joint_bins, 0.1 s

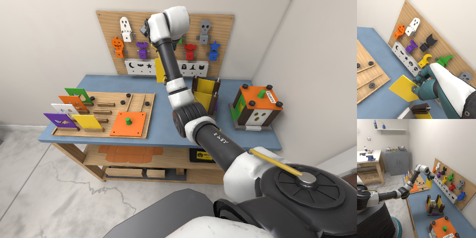R joints 59 6 79 -2 -94 7, 662 -298 297, 9 -1 -100, 98 -20 9, 0, tips 15 41 124, 23 53 125, 6 52 125, -9 40 59, -20 39 54. Torso joints 346. Base. Head -29 49. Camera 79 -41 641, 55 -31 -77, -48 -88 2

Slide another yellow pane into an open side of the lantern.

124 141 137 151 123 119 1 128 128 128 128 128 128 128 128 128 128 128 128 128 128 128 128 128 128 128 128 128
